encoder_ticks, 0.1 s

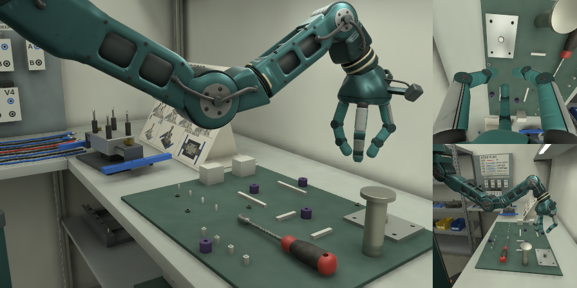R joints 54 53 70 -9 -85 -168, 415 -497 145, 0 0 -100, -36 93 1, 32, tips 0 -24 152, 21 12 153, -21 12 153. Torso joints 665. Base. Camera -393 -400 361, 94 21 -26, 22 -98 0
2666,2651,2847,1942,1086,137,32,0,-24,152,21,12,153,-21,12,153,665,0,0,2048

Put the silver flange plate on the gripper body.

2708,2677,2740,1943,1173,142,32,0,-24,152,21,12,153,-21,12,153,665,0,0,2048
